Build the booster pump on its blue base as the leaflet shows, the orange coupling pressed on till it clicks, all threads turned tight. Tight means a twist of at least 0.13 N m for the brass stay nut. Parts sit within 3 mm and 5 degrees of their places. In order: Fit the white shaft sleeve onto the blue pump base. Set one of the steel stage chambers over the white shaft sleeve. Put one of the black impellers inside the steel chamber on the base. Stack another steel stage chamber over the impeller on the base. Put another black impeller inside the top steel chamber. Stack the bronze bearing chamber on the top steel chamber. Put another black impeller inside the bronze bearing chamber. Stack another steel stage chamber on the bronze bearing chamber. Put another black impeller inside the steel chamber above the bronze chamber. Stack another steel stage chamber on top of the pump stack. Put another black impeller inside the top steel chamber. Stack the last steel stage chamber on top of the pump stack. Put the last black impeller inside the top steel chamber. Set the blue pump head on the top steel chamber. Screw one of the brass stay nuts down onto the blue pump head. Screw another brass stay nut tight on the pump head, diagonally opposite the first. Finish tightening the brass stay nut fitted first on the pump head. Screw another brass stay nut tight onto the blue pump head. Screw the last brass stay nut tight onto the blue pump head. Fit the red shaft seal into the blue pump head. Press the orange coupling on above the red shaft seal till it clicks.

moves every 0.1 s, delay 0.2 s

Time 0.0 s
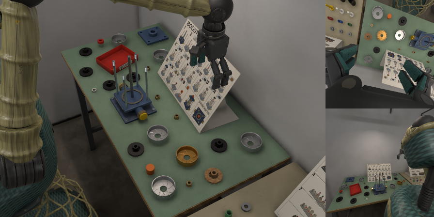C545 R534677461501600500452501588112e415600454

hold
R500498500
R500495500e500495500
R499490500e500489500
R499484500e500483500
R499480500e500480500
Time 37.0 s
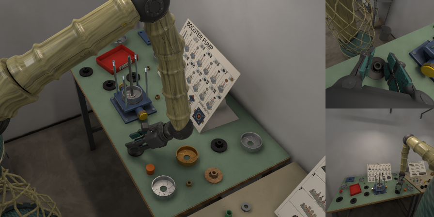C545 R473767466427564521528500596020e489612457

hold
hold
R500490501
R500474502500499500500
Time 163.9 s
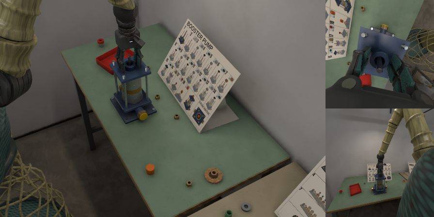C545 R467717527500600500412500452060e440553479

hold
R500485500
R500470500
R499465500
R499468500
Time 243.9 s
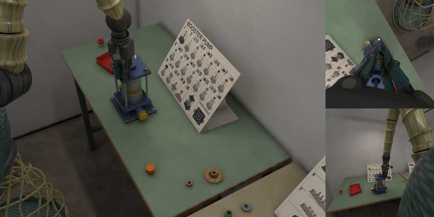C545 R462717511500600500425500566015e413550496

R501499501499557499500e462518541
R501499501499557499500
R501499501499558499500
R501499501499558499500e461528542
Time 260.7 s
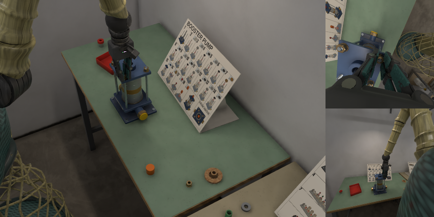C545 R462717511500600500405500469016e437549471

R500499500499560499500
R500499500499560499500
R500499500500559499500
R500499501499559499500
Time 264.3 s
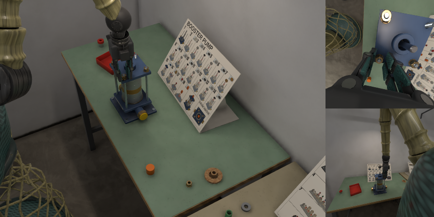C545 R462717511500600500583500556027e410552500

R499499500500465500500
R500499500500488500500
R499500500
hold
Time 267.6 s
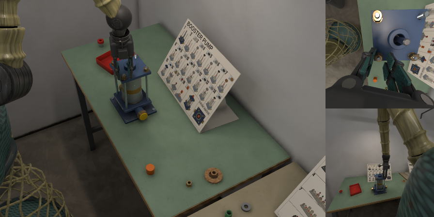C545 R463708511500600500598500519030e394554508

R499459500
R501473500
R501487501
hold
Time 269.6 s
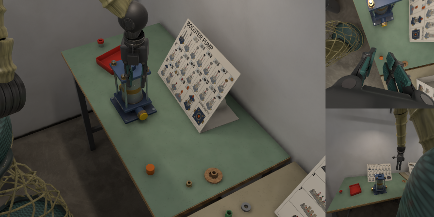C545 R478692474500600500600500493030e392551488

R509514490500508500504
R518529480500516500500
R526542472500522500500
R531549467500526500500
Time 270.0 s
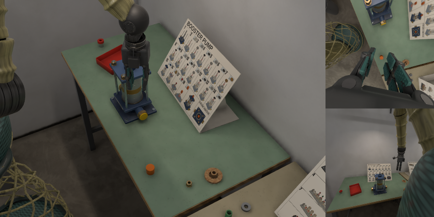C545 R481698470500600500598500482034e402553490

R531551464500528500500
R531551464500529499500
R532551464499528499500
R532551464499528499500
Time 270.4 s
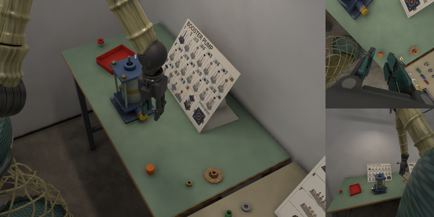C545 R495719455499600500583501445034e436563489

R532551465500528499500
R531549465500528499500
R529546467500526499500
R526542471500524499500
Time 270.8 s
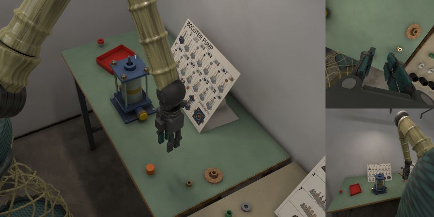C545 R510744438499600500550501413034e466579481

R522535476500520499500
R518527481499516499500
R513519487500511499500e518521494
R509513491500508499500e513514494
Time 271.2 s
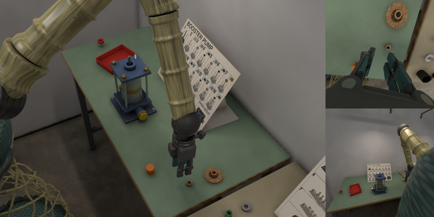C545 R518758429499600500526500404034e484594475

R505506495e507506495
Re502501498
R499499501
hold
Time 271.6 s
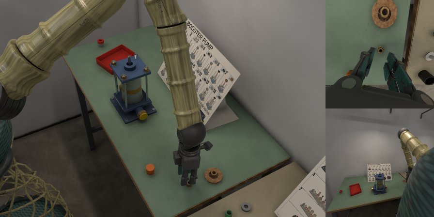C545 R521761426499600500519500402034e487598473

hold
hold
hold
R503513501
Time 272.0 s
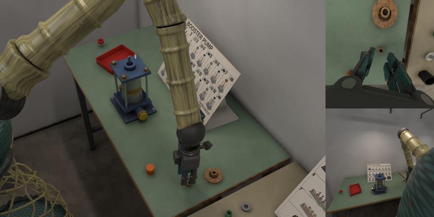C545 R521761427500600500519500402034e487598473

R506525502
R507527501
R506520501
R502510501
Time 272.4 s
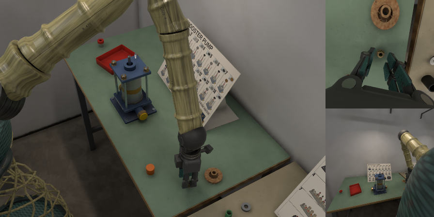C545 R524771427499600500519500402034e492604471

R499501501
hold
hold
hold
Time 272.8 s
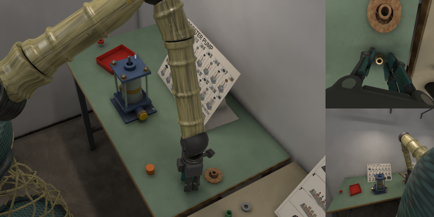C545 R524772427500600500520500402034e493606469

hold
R501501499
R500500500
hold
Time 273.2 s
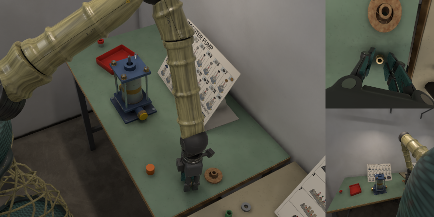C545 R524772427500600500519500402034e494606469

hold
hold
R500500500500500500478
hold
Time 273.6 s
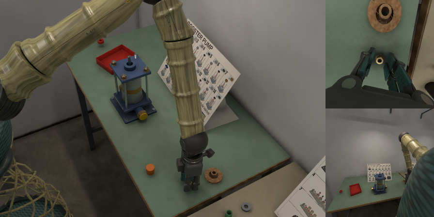C545 R524772427500600500520500402034e494606469

hold
hold
R499496501
R499482503500498500496
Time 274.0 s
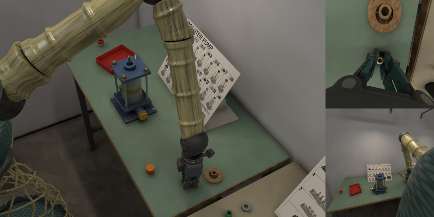C545 R524772427500600500520500402015e494606469

R499467510500492499500
R499464527500478499500
R499468545500464500500
R499474555499456501500
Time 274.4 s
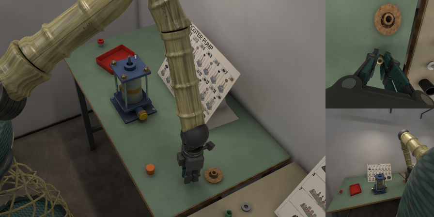C545 R524762432501600501534500406015e486597474

R500477559499453500500e468482528
R500479559500451500500e470481522
R500478559501451501500
R498477560501451501500
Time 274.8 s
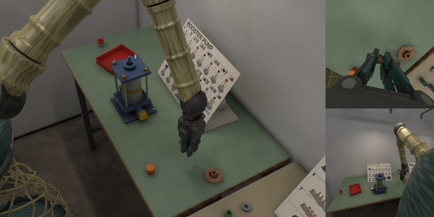C545 R524751457501600499586499450015e472589486

R496477560501451500500
R494477559501452500500
R492477557501452500500
R489478557500451500500
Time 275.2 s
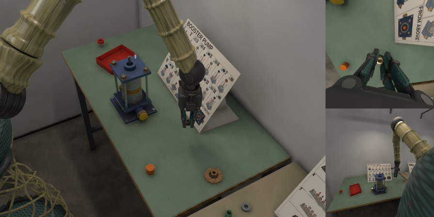C545 R522740486500600500596500529015e461581491

R486477557500451500500
R483477556500452501500
R481477555501452501500
R478477553501452501500
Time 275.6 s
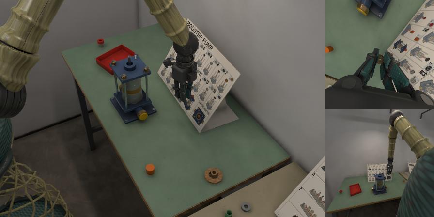C545 R516731510500600499552500586015e451575493

R475477551501451501500
R471478547501451500500
R466480542501452500500
R461481537500452501500
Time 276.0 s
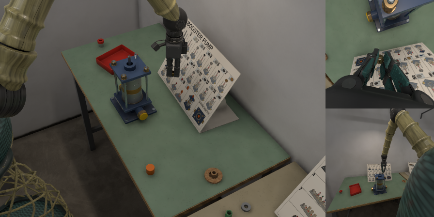C545 R505721531501600500481500598015e444569491

R458482531500452501500
R458484525500455501500
R459486519501460501500
R464489514501467501500
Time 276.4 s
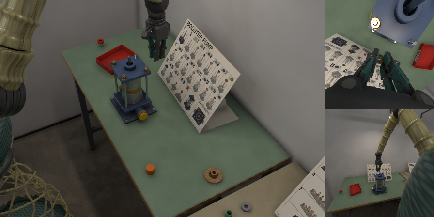C545 R489715543501600499428501569015e440563486

R469492509500473501500
R476495506500480501500
R484496504500487500500
R491498501500494500500
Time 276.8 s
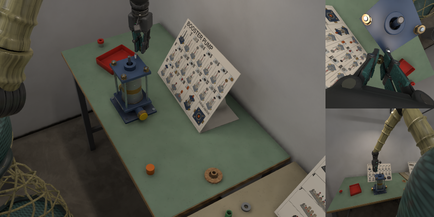C545 R476711548500600500406500533015e438560482

hold
hold
hold
hold
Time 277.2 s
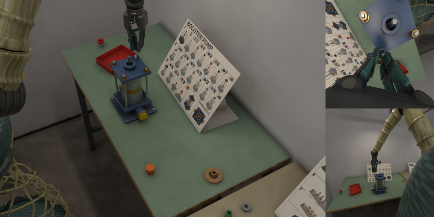C545 R473711548500600500404500528015e438559481

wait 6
R499499501
hold
hold
R500499500
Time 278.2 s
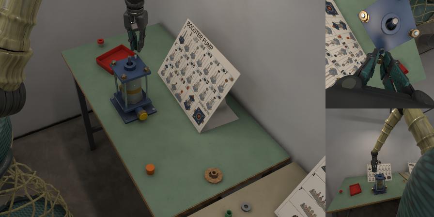C545 R473710548500600500404500528015e438559481

hold
R499499499
R497501495
R496502491
R496502489
R496502490
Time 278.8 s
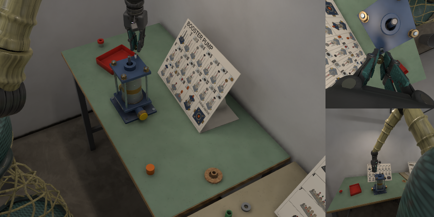C545 R473711547500600500404500528015e438559480

R497504494
R499506498
R500507499
R500508500
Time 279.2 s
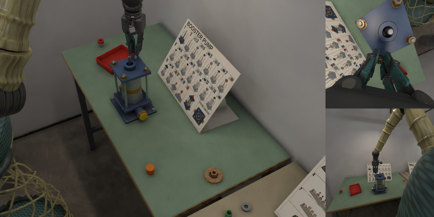C545 R472712543500600500404500528015e438559480

R499508500
R499509499
hold
hold
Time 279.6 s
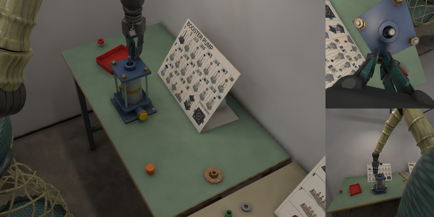C545 R472716543500600500404500528015e439560482

R500499499
hold
R500499499500503500500
R500499499500522500500
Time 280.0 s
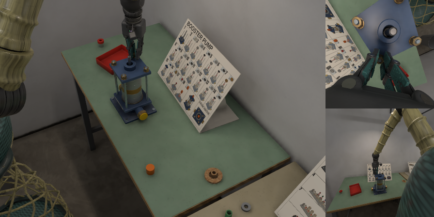C545 R472717544500600500404500528015e439561482

R500499499500544500500
R500499500499554500500
R500499499499556499500
R500499499499556499500
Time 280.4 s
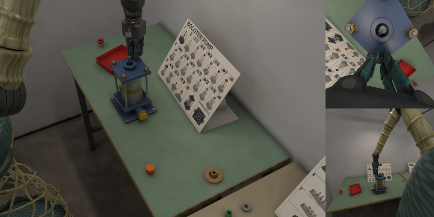C545 R472717544500600501424499565015e431560489

R500499499499556499500
R500499500499556499500
R500499500499556500500
R500499500499556500500
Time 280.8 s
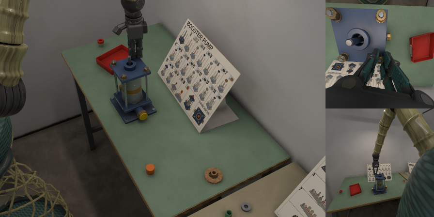C545 R472717543500600501496499600015e416562500

R500499500498555499500
R500499500498551499500
R500499500499548499500e473514519
R500499500499546499500e490505506
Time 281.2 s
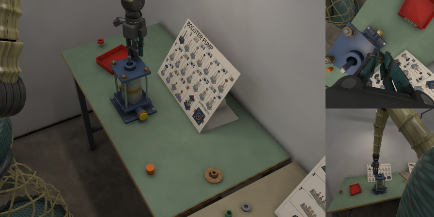C545 R472717543499600500570500571015e400568511

R500499500500546500500e499500500
R500499500500546500500e499500500
R500499500500546500500e497501502
R500499500500546500500e498501501
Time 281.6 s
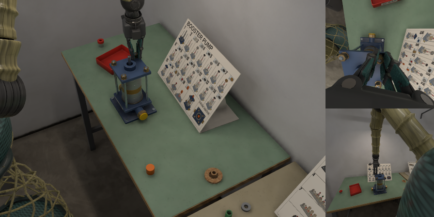C545 R472717543500600500600500509015e397570513

R500499500499546500500e498500501
R500499500499546500500e500499499
R500499500500537500500e503497497
R500499500500519500500
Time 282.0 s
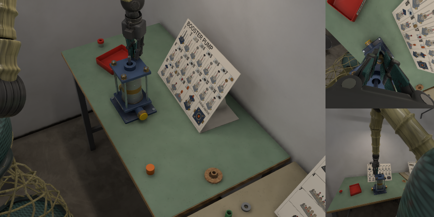C545 R471717543500600500583500445015e397570513

hold
R500498500500501500500
hold
hold
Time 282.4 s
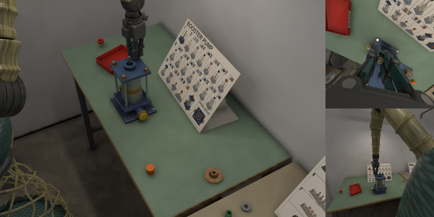C545 R472717543500600500566500425015e398570513

R500499500500476500512e517490487
R500499500500451500500
R500499499500442500500
R500499499500442500500
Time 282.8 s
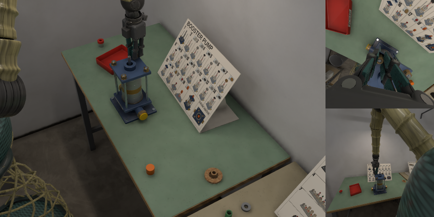C545 R471717544500600500582500442025e404566508

R499499500500442501500e541488470
R499499501500442501500
R500500500501442501500
R500501499501442501500
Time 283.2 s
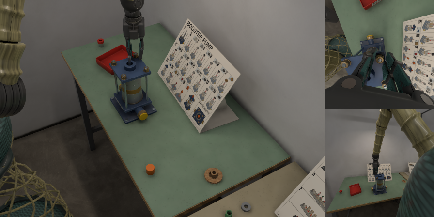C545 R472716544500600499593500536027e420561496

R499500500500442500500e538498472
R499499500500442500500
R500499500500442501500
R500500500500443501500
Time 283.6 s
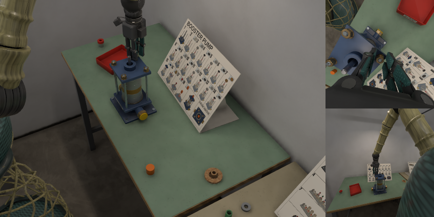C545 R471717543500600500543500590027e436560485

R500500500501443500500
R499500500501442500500e539509471
R499499499500442501500
R500500499500442501500
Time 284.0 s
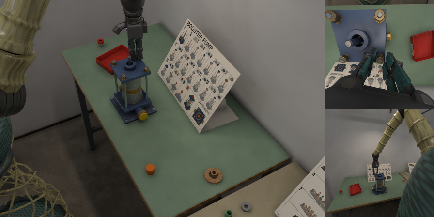C545 R472717544500600500459500591027e452563473

R500500500500443500500
R499500501500442500500e539521473
R498499501500442501500
R500500500501446501500
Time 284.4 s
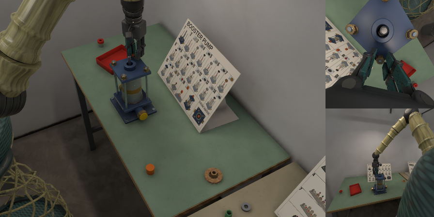C545 R472716543501600500402501518027e468571462

R501501499501466500500
R499500500500488500500
hold
hold
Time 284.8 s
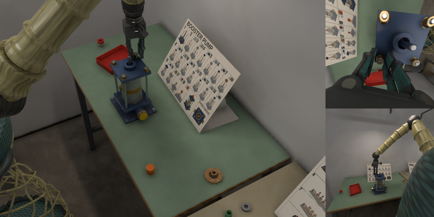C545 R472717543500600500406500466027e478577455

R500500500500525500487e487490509
R500500500500550500500
R499499501500560499500e463476525
R499499499499561499500
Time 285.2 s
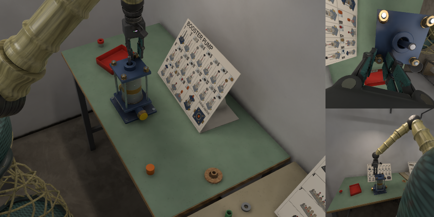C545 R472717544499600500400499501016e472573459

R499499499499560499500
R500499499499560500500
R500499499499560499500e460485528
R500498499499561499500
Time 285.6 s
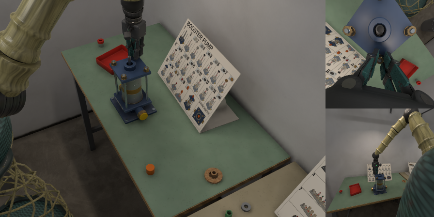C545 R472717544500600500430500571016e455565471

R500498499499561499500
R500498499499560499500
R500498499499560499500e460496528
R500498499499560499500
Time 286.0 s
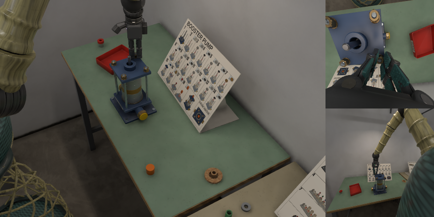C545 R472717544499600500512500599015e438561483

R500498499499560499500
R500498499499560499500e459503529
R500498500499560499500
R500498500499560499500
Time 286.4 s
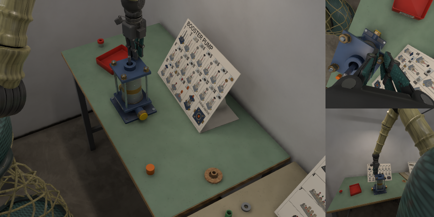C545 R472717543499600501590500543015e423561494

R500498500499560499500e457512530
R500498500499556499500
R500498500499535499500
R500498500500513499500
